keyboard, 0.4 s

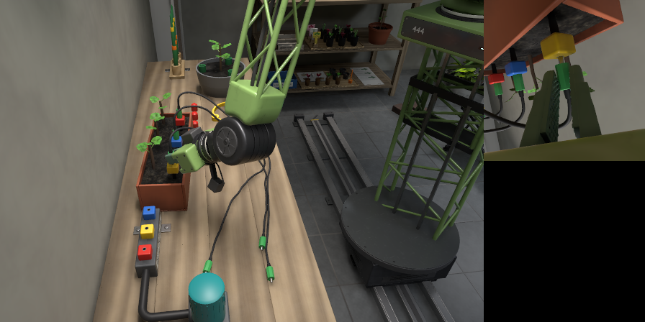R -161 512 681, -69 54 49, -57 1 -82, 13. Base. Camera 646, 0 61 79, 100 0 0

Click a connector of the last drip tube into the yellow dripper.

> f12 x13
